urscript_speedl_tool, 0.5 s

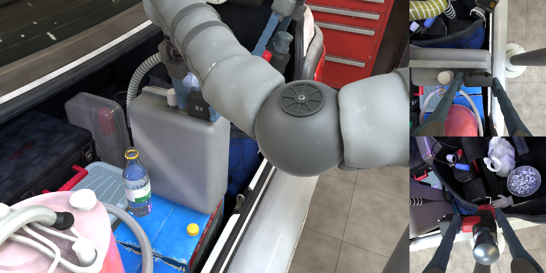R 169 427 935, -33 94 3, 57 17 80, 86. L -13 421 641, 15 97 21, 82 0 -58, 70. Camera 922, 0 62 79, 100 0 0

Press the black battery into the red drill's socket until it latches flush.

speedl(in_tool([-0.005, -0.002, -0.009, 0.08, 0.02, -0.13]), a=5) # right
rq_move(111) # right
speedl(in_tool([0.010, 0.001, -0.031, 0.00, 0.00, 0.00]), a=5) # left
rq_move(152) # left
